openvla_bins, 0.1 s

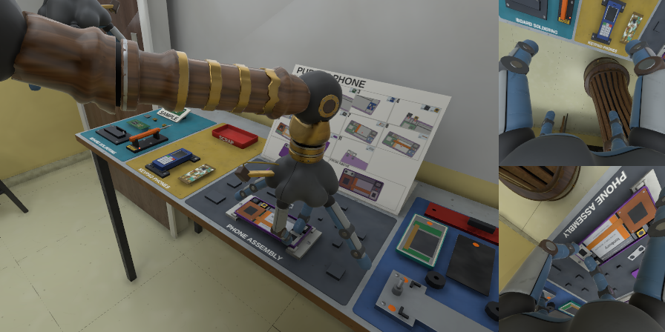R 90 135 607, -4 85 52, 63 -38 68, 21, tips 0 -20 179, 146 0 158, 0 21 179, -146 0 157. L -360 -197 672, -3 85 52, 93 -16 32, 195, tips 0 110 179, 110 0 179, 0 -110 179, -110 0 179. Camera 469, 3 -85 -53

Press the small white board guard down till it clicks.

125 130 125 124 126 131 28 128 128 128 128 128 128 128 128 128 128 128 128 128 128 128 128 128 128 255 128 128 128 128 128 128 128 128 128 128 128 128
